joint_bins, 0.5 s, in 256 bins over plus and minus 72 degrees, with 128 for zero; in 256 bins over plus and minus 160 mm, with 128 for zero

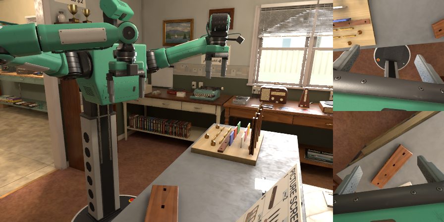R joints 108 53 -92 121 -74 95 -107, 472 -223 373, 0 0 -100, 8 100 0, 110. L joints 111 36 -92 95 -72 98 -120, 586 164 432, 0 0 -100, 0 -100 0, 110. Torso joints 723. Base. Camera 1106 -704 527, -66 71 -25, 73 68 1

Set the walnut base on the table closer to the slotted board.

114 124 117 110 110 114 139 255 128 128 128 128 128 128 128 255 128 128 128 128
